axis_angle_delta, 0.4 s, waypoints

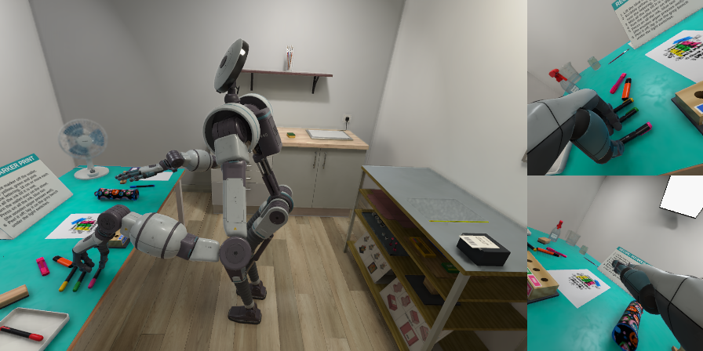R 643 69 105, 34 30 -89, 72 52 46, 36, tips 74 128 92, 38 178 119, 6 189 126. L 492 586 48, -1 1 -100, -93 -37 0, 20, tips 22 -38 153, 34 -78 155, 9 -79 154. Base. Camera -258 1206 810, 15 -90 -42, -98 -19 5

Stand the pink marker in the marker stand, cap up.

right position: 0.0 0.0 0.0; gripper: 3.5; thumb: -0.1 0.0 0.0; index: 0.0 0.0 0.0
left position: 0.6 -1.6 -2.7; rotation: -0.51 -0.79 -0.33 0.1; gripper: 2.0; thumb: 0.0 0.0 0.0; index: 0.0 0.0 0.0; middle: 0.0 0.0 0.0
base: 0.0 0.0 0.0
